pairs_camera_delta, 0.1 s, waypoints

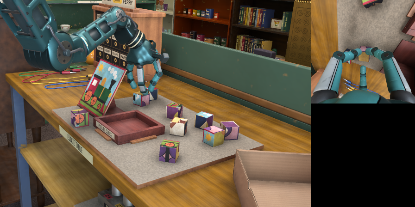R -30 -48 1166, 10 88 47, -94 23 -24, 38, tips 0 -14 152, 13 7 152, -46 27 152. Base. Camera 406, 4 -94 -33

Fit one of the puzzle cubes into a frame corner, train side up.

position x=-1 y=+3 z=+0 grip=+1 thumb thumb_x=+0 thumb_y=+0 thumb_z=+0 index index_x=+0 index_y=+0 index_z=+0 middle middle_x=-1 middle_y=+1 middle_z=+0 | base forward=+1 left=+0 turn_left=+0.0
